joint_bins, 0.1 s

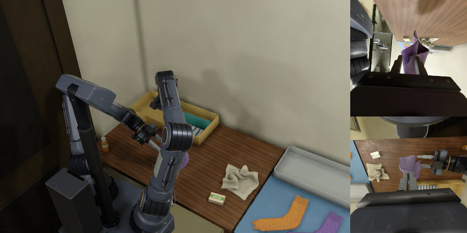R joints -31 14 13 83 -18 97 40, 359 -60 360, 0 0 -100, -5 100 0, 4. L joints 18 26 26 123 51 42 -126, 365 0 172, -1 -89 -47, 100 -1 0, 34. Torso joints 493. Base. Camera -607 -828 1376, 62 47 -63, 57 -82 -5

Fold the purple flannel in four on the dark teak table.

128 128 128 128 128 128 128 6 127 128 128 128 127 128 129 79 128 128 128 128
